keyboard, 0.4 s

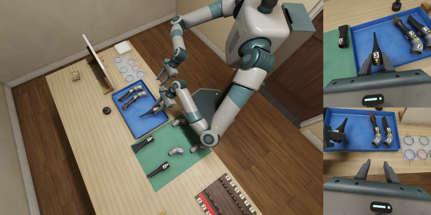R -24 910 639, -52 82 -22, -39 -1 92, 51. L -54 935 424, -57 79 -24, -39 0 92, 36. Camera 995, -1 90 43, 100 1 0

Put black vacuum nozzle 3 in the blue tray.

L> a1 f25 w2 x36
